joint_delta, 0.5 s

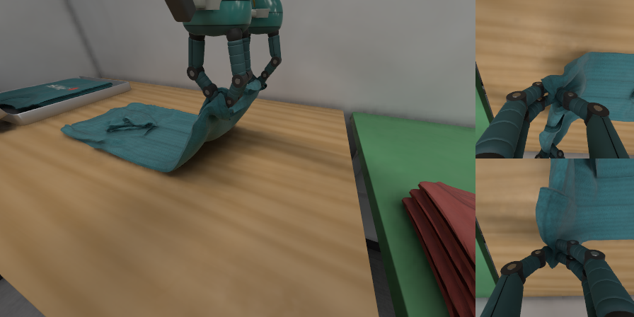R joints 75 43 -47 67 72 -102 -11, 570 -235 161, 0 -2 -100, 71 71 -2, 2, tips 0 -12 146, 12 8 147, -12 7 147. L joints 93 12 -66 70 -98 92 120, 454 -113 164, 4 -4 -100, 71 71 0, 0, tips 0 9 144, 12 -5 146, -12 -5 147. Torso joints 487. Base. Head -22 38. Camera 188 -32 257, 73 -30 -61, -38 -93 0

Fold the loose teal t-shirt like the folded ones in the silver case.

R516488498478498495495498t500532479i500476487m500476487 L505508504496506506491500t500473484i500522487m500524486 B500500500
